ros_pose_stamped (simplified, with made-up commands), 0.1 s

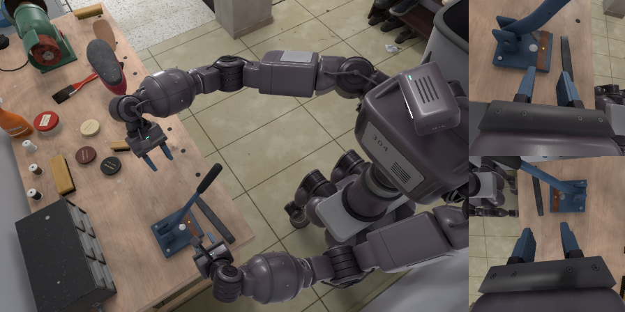R 734 -325 1119, -10 57 -81, 98 18 0, 44. L 729 -91 975, 2 -82 -57, -100 -3 0, 38. Camera 734 148 1876, -22 -44 -87, -87 49 -3
right_pose: {position: {x: 0.7336, y: -0.3253, z: 1.1187}, orientation: {x: -0.608, y: -0.733, z: -0.197, w: 0.234}}
right_gripper: {position: 0.0439}
left_pose: {position: {x: 0.7289, y: -0.0907, z: 0.9747}, orientation: {x: 0.635, y: -0.616, z: 0.334, w: 0.324}}
left_gripper: {position: 0.0379}

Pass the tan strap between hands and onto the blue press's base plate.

right_pose: {position: {x: 0.7337, y: -0.3251, z: 1.1181}, orientation: {x: -0.608, y: -0.733, z: -0.197, w: 0.234}}
left_pose: {position: {x: 0.7235, y: -0.0680, z: 0.9897}, orientation: {x: 0.635, y: -0.617, z: 0.333, w: 0.326}}
